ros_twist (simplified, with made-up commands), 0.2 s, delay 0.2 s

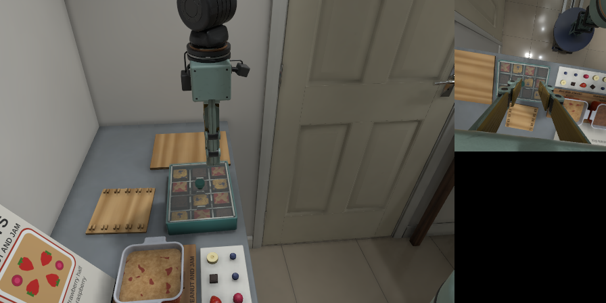R 512 -460 210, 0 0 -100, -2 100 0, 50. Camera 534 184 677, -7 -80 -59, -100 9 0

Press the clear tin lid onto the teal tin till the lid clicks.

finished: true
